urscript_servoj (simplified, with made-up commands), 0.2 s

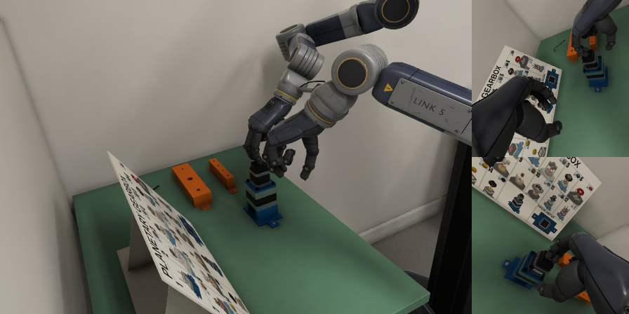R joints 35 71 -94 108 37 -74 64, 479 -54 168, 1 0 -100, 97 24 1, 43, tips 15 18 124, 23 76 125, 7 75 125, -10 40 66, -21 39 60. L joints 56 69 -76 108 68 -72 8, 482 149 237, 0 0 -100, -78 63 0, 30, tips 15 -24 124, 24 -70 125, 6 -69 125, -10 -40 66, -21 -40 60. Torso joints 635. Base. Camera 667 742 607, -12 -87 -47, -98 18 -9
right: servoj([0.6094, 1.2321, -1.6478, 1.8855, 0.6409, -1.2862, 1.1191])
right: rq_move(141)
right: set_thumb([0.015, 0.018, 0.124])
right: set_index([0.023, 0.076, 0.125])
right: set_middle([0.007, 0.075, 0.125])
right: set_ring([-0.010, 0.040, 0.066])
right: set_little([-0.021, 0.039, 0.060])
left: servoj([0.9715, 1.2055, -1.3342, 1.8796, 1.1918, -1.2489, 0.1314])
left: rq_move(175)
left: set_thumb([0.015, -0.024, 0.124])
left: set_index([0.024, -0.070, 0.125])
left: set_middle([0.006, -0.069, 0.125])
left: set_ring([-0.010, -0.040, 0.066])
left: set_little([-0.021, -0.040, 0.060])
set_torso([0.635])
set_base([0.000, 0.000, 0.0000])

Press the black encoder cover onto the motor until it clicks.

right: servoj([0.6057, 1.2184, -1.6634, 1.8654, 0.6370, -1.2755, 1.1147])
right: rq_move(138)
right: set_thumb([0.015, 0.017, 0.124])
right: set_index([0.024, 0.076, 0.125])
right: set_middle([0.006, 0.077, 0.126])
right: set_ring([-0.010, 0.040, 0.065])
left: servoj([0.9678, 1.2067, -1.3331, 1.8732, 1.1939, -1.2486, 0.1291])
left: rq_move(176)
left: set_thumb([0.015, -0.024, 0.125])
left: set_little([-0.022, -0.039, 0.059])
set_base([0.000, 0.000, 0.0003])
